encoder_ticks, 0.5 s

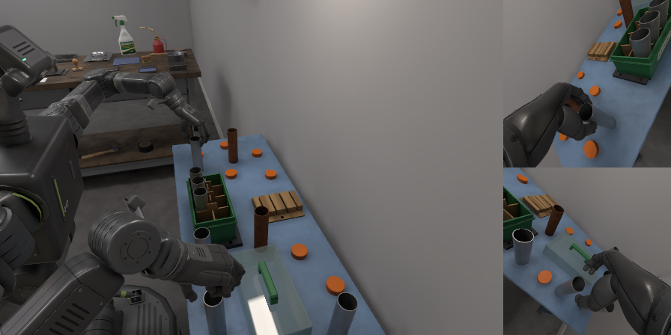R joints 103 89 -72 128 -95 75 -150, 406 -345 172, 0 0 -100, 98 17 0, 51, tips 15 13 124, 24 80 126, 6 80 125, -10 41 66, -22 39 59. L joints 113 80 -94 124 87 -61 17, 439 279 128, 1 0 -100, -87 50 -1, 32, tips 15 -24 124, 24 -72 125, 6 -71 125, -10 -40 64, -22 -39 58. Torso joints 192. Base. Camera 398 -667 659, 21 79 -57, 97 -26 0
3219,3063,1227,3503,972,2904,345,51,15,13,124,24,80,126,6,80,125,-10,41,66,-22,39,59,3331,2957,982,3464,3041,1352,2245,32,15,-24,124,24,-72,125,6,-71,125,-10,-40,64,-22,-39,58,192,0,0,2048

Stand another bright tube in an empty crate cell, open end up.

3219,3064,1227,3503,972,2903,345,52,15,13,124,24,80,126,6,80,125,-10,41,66,-21,39,59,3344,2952,997,3458,3060,1330,2243,16,16,-36,121,23,-63,123,6,-65,123,-10,-40,59,-21,-40,53,192,0,0,2048
